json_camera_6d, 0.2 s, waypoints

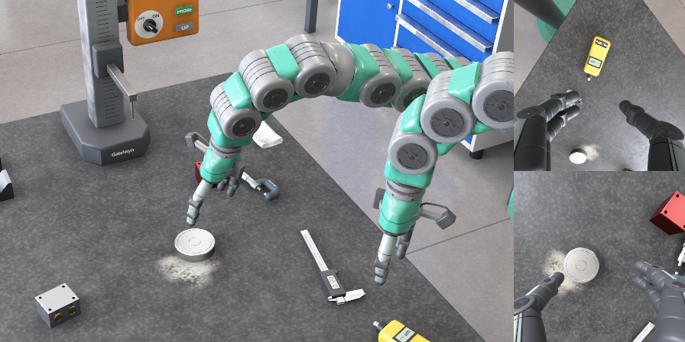R -91 62 1618, -23 70 67, 53 -49 69, 101, tips 0 -60 145, 12 59 147, -12 58 147. L 212 147 1352, -8 80 59, -41 52 -75, 56, tips 0 37 146, 12 -36 147, -12 -36 147. Camera 1115, 4 -80 -60
{"right": {"position": [-0.091, 0.062, 1.618], "rotation": [-0.818, -0.512, 0.262, 0.529, -0.492, 0.691], "gripper": 0.101, "thumb": [0.000, -0.060, 0.145], "index": [0.012, 0.059, 0.147], "middle": [-0.012, 0.058, 0.147]}, "left": {"position": [0.212, 0.147, 1.352], "rotation": [0.909, 0.303, -0.288, -0.410, 0.516, -0.752], "gripper": 0.056, "thumb": [0.000, 0.037, 0.146], "index": [0.012, -0.036, 0.147], "middle": [-0.012, -0.036, 0.147]}}

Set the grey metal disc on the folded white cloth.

{"right": {"position": [-0.108, 0.094, 1.608], "rotation": [-0.833, -0.506, 0.225, 0.497, -0.504, 0.706], "gripper": 0.102, "thumb": [0.000, -0.060, 0.145], "index": [0.012, 0.059, 0.147], "middle": [-0.012, 0.059, 0.147]}, "left": {"position": [0.217, 0.162, 1.326], "rotation": [0.930, 0.249, -0.270, -0.365, 0.541, -0.758], "gripper": 0.056, "thumb": [0.000, 0.037, 0.146], "index": [0.012, -0.037, 0.146], "middle": [-0.012, -0.036, 0.147]}}
